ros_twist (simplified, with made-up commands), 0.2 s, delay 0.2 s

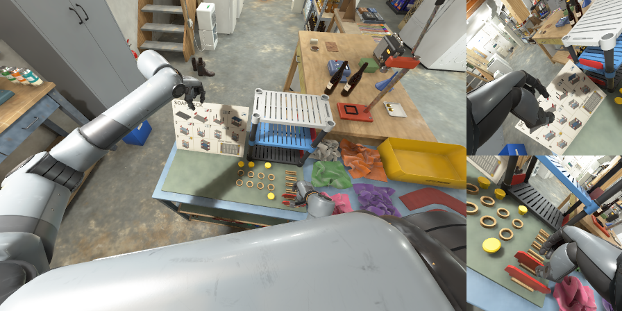R 304 -356 91, 0 0 -100, 95 -31 0, 25, tips 16 26 123, 25 68 125, 6 68 124, -13 40 67. L 651 49 412, 2 0 -100, -80 60 -1, 19, tips 17 -22 124, 26 -71 125, 6 -44 75, -13 -40 66. Base. Head -10 59. Camera 117 -11 856, 51 -9 -86, -17 -99 0

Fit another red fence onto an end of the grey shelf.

right_twist: {linear: {x: -0.005, y: 0.000, z: -0.051}, angular: {x: 0.00, y: 0.00, z: 0.00}}
right_gripper: {position: 0.012}
right_thumb: {thumb_x: -0.002, thumb_y: 0.009, thumb_z: 0.000}
right_index: {index_x: 0.003, index_y: -0.012, index_z: 0.002}
right_middle: {middle_x: 0.000, middle_y: -0.020, middle_z: 0.000}
right_ring: {ring_x: 0.000, ring_y: 0.000, ring_z: 0.000}
left_twist: {linear: {x: 0.000, y: 0.000, z: 0.000}, angular: {x: 0.00, y: 0.00, z: 0.00}}
left_gripper: {position: 0.019}
left_thumb: {thumb_x: 0.000, thumb_y: 0.000, thumb_z: 0.000}
left_index: {index_x: 0.000, index_y: 0.000, index_z: 0.000}
left_middle: {middle_x: 0.000, middle_y: 0.000, middle_z: 0.000}
left_ring: {ring_x: 0.000, ring_y: 0.000, ring_z: 0.000}
cmd_vel: {linear: {x: 0.000, y: 0.000}, angular: {z: 0.00}}
head: {pan: 0.00, tilt: 0.00}
